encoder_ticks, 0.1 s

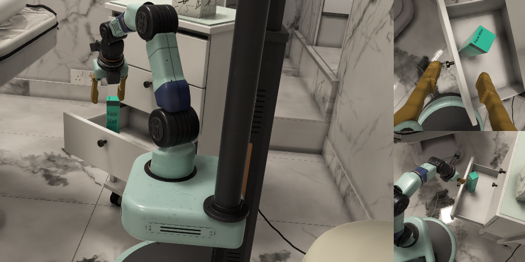R joints 52 16 100 -12 41 19, 266 -312 569, 14 -40 -91, -90 -43 5, 58. Torso joints 272. Camera 15 904 1026, -1 -91 -41, -100 -3 9
2638,2229,3185,1912,2513,2268,58,272

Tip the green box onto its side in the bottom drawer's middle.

2648,2255,3196,1816,2446,2457,58,272
